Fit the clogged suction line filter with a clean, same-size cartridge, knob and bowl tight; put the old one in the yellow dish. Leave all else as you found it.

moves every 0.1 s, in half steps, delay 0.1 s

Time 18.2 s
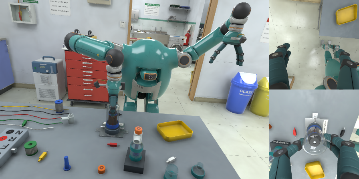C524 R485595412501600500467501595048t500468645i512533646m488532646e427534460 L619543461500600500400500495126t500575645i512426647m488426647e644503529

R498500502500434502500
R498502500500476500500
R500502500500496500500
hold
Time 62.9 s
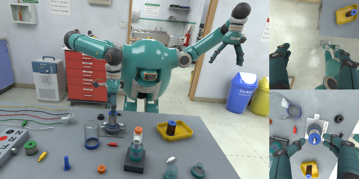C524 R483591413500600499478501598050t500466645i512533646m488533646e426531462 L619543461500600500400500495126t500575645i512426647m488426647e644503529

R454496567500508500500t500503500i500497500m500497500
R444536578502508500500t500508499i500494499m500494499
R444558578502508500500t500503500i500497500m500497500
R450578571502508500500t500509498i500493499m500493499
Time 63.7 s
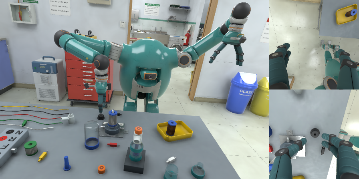C524 R465612437500600499488501599042t500469646i512529647m488529647e406536479 L619543462500600500400500495126t500575645i512426647m488426647e644503529

R500508500
hold
hold
R500514500
R500530500
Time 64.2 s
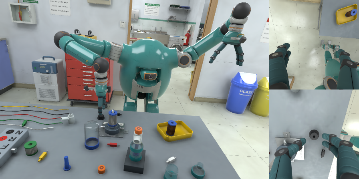C524 R465613437500600499488500599043t500469646i512529647m488530647e406536478 L619543462500600500400500495126t500575645i512426647m488426647e644503529

R500534500
R500530500
R500518502
hold
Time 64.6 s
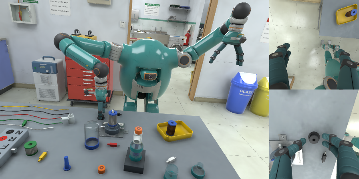C524 R465620437500600500488500599043t500469646i512529647m488530647e406539477 L619543461500600500400500495126t500575645i512426647m488426647e644503529

hold
R500500500
Rt500505500i500495500m500496500
Rt500513500i500487500m500488500
Ri500487500m500488500
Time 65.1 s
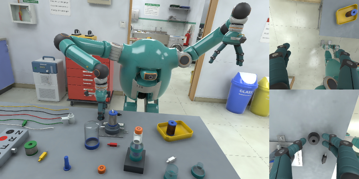C524 R465620437500600500488500599039t500472646i512527647m488528647e406539477 L619543461500600500400500495126t500575645i512426647m488426647e644503529

Rt500513500i500487500m500487500
Rt500506498i500495498m500496499
Rt500521490i500484493m500485494
R500498500t500534479i500474486m500474487
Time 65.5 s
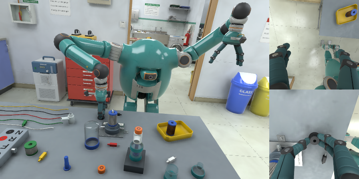C524 R465620437500600500488500599019t500481646i512517647m488519647e406539477 L619543461500600500400500495126t500575645i512426647m488426647e644503529

R500476500500498500500t500536477i500471485m500470485
R503448496500496500500t500537475i500469483m500468483
R508414489500488500500i500468483
R514390478500478500500e512462500
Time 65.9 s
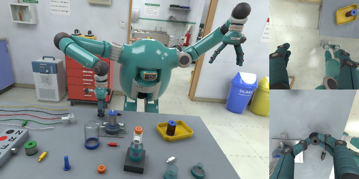C524 R466612437500600500486500599015t500485644i512516646m488518646e406536478 L619543461500600500400500495126t500575645i512426647m488426647e644503529

R529388458500466500500e530460481
R545404439500456500500
R561430417500456500500
R566458410500460500500
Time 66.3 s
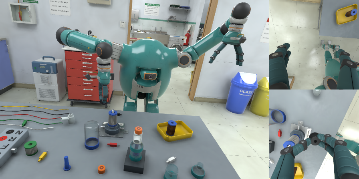C524 R473590426500600499459501591015t500485644i512516646m488518646e416529470 L619543462500600500400500495126t500575645i512426647m488426647e644503529

R555484424500470500500
R537502449500482500500e551500464
R518506475e525500484
hold
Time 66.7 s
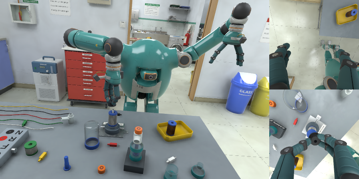C524 R484586412500600501443500582015t500485644i512516646m488518646e428530461 L619543461500600500400500495126t500575645i512426647m488426647e644503529

R500502500498500500500t500535477i500468482m500467482
hold
hold
R500512498500498500500
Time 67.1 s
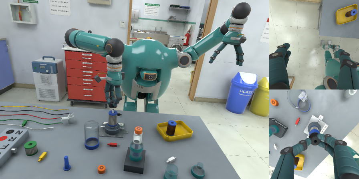C524 R484587412501600500443501582015t500485644i512516646m488518646e427530461 L619543461500600500400500495126t500575645i512426647m488426647e644504529

R500522498
R500526498500498500500
R500524498
R500522500
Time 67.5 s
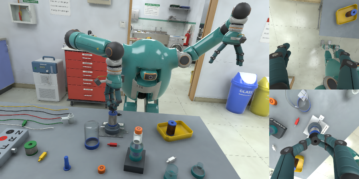C524 R484591411501600500441501581015t500485644i512516646m488518646e427532460 L619543461500600500400500495126t500575645i512426647m488426647e644504529

R500520500
hold
hold
hold
